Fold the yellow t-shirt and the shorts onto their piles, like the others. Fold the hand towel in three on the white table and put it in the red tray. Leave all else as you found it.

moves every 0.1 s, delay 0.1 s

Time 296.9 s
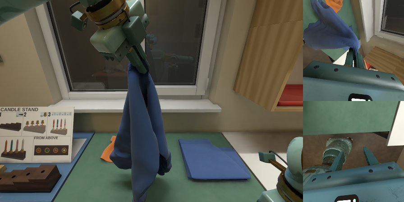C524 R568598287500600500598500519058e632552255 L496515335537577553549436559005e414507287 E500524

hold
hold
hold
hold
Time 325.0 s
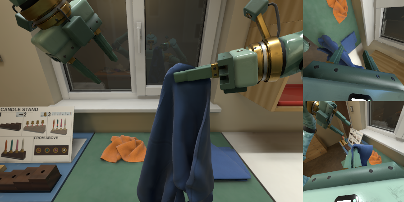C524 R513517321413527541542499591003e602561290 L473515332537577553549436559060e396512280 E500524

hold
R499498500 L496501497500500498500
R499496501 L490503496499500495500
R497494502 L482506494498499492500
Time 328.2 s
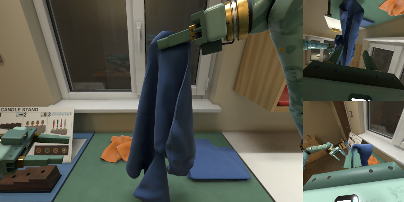C524 R504501332413528541542500591003e589547298 L441568320590532530470495595060e362551237 E500524

hold
hold
L500499499
hold
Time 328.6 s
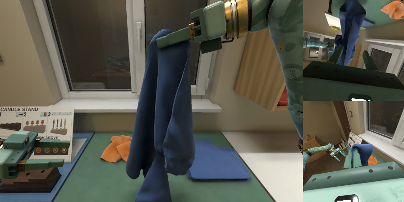C524 R504500332413528541542500591003e588546298 L441570320591530530469499595060e362554237 E500524

hold
hold
hold
hold
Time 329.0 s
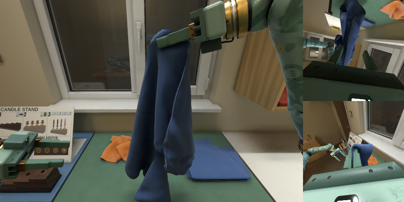C524 R504500332413528541542500591003e588546298 L441570320591530530469499595060e362554237 E500524

hold
R500499499
hold
hold
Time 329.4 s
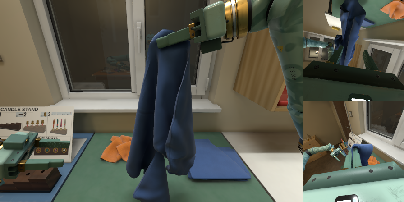C524 R504501332413528541542500591003e588546298 L441570320591530530469499595060e362554237 E500524

hold
hold
hold
hold
hold
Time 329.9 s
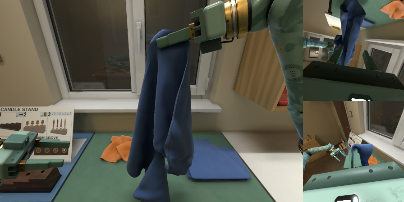C524 R504501332413528541542500591003e588546298 L441570320591530530469499595060e362554237 E500524

hold
hold
hold
hold
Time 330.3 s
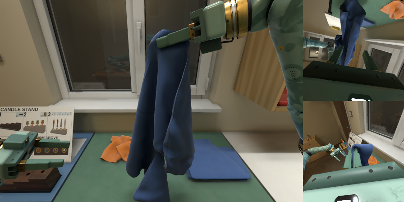C524 R504501332413528541542500591003e588546298 L441570320591530530469499595060e362554237 E500524

hold
hold
hold
hold
hold
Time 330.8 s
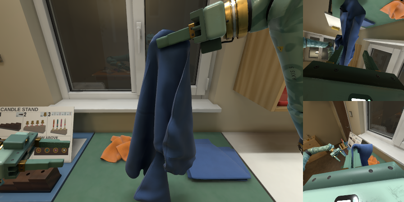C524 R504501332413528541542500591003e588546298 L441570320591530530469499595060e362554237 E500524

hold
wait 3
L502500503500501499500
L505501507500502498500
L508503512500504497500
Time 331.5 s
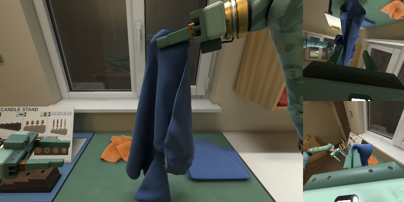C524 R504500332413528541542500591003e588546298 L441570320591530529470500595060e363555238 E500524

L510504516500505497500
L513504520500507496500
L515505522500508496500e520533534
L516505523501508495500e525535535
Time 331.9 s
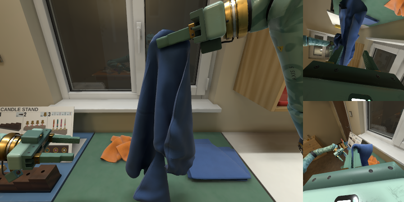C524 R504500332413528541543500590003e588546298 L446572328595524520479501598060e369570252 E500524

L515505523501507495500e529533534
L515505523500507495500e531527534
L515505523500508496500e533521534
L515505523501508496500e534516533
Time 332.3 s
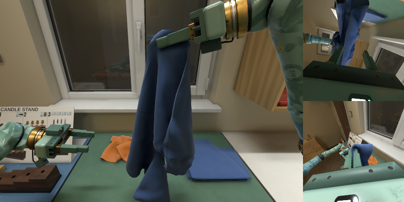C524 R504501332413528541543500591003e588546298 L452574337598518510489502599060e379579263 E500524

L515505523501507495500e537512532
L515505523500507495500e540509532
L514504522500507496500e541504532
L513504521501507496500e539498530
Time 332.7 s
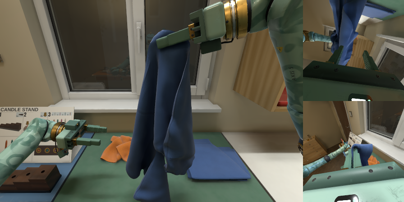C524 R504501332413528541542500591003e588546298 L458577347599511498502501600060e395585277 E500524

L512503518501506496500e534491525
L509503513500504497500e526490519
L506501508500502499500e518491513
L503500504500501500500e509495507
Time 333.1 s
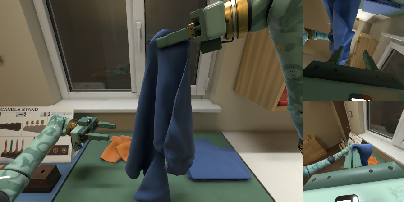C524 R504501332413528541542500591003e588546298 L463579355599505488512501599060e411581290 E500524

hold
hold
hold
hold
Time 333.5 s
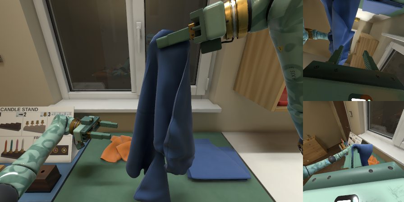C524 R504501332413528541542500591003e588546298 L464579356599505488512500599060e412581290 E500524

hold
hold
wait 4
L500500499
R500498498500499500500 L500500498502500499500
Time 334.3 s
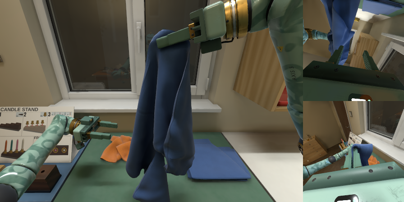C524 R504501332413528541542500591003e588546298 L464579356599505488512500599060e412581290 E500524

R500497497500498500500 L500501496505499498500
R501496497500498500500 L500502495508498497500e503515493
R501496496500497501500 L499503494510498496500e505518491
R501495495500496501500 L500504492512498494500
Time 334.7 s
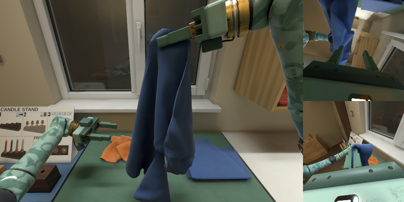C524 R504500332412528539541500591003e588546298 L464579355599503490510494599060e412584288 E500524

R501494495500495500500 L501504491514497494500
R500493495501495500500 L500504491514497494500
R500494495501495500500 L500503491514497493500
R501494495500495500500 L500503491515497493500
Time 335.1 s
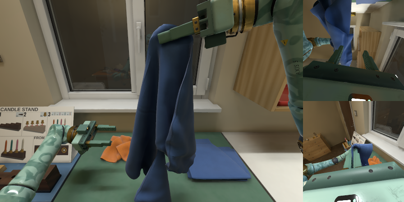C524 R504498330410528532534500594003e588545299 L464581352600495494504471596060e413594282 E500524

R501494495500496500500 L500503491515497494500
R501494494500496500500 L500503490514498494500
R501494494500495501500 L500502490514498493500
R501494495500495501500 L500502491514497493500
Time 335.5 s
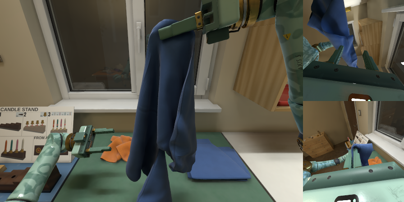C524 R504496328408528526527500596003e587543299 L463583348599487497497451587060e416601277 E500524

R501495495500495500500 L500501491514497493500
R501495495500495500500 L500501490514497494500
R501494495500495500500 L500500490515497494500
R501494494500495500500 L501500491514496494500
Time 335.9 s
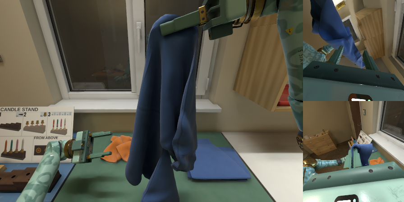C524 R505494326406528520521500598003e586542299 L463584345598479498488437577060e418604274 E500524

R501494495501495500500 L501500492514495494500
R501495495501495500500 L502499492514495495500e515510492
R500495495500495500500 L503499492514494495500
R501495494500495500500 L505499491513494494500
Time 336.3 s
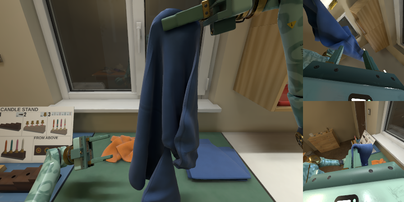C524 R505492325405528513514500599003e586541299 L464584341596471499477423560060e423609270 E500524

R501494495500496501500 L506499491513494494503
R501494495500495501500 L507499492514494495500
R501495494500495500500 L508499492514494495500
R501495495500495500500 L509499491514494495500
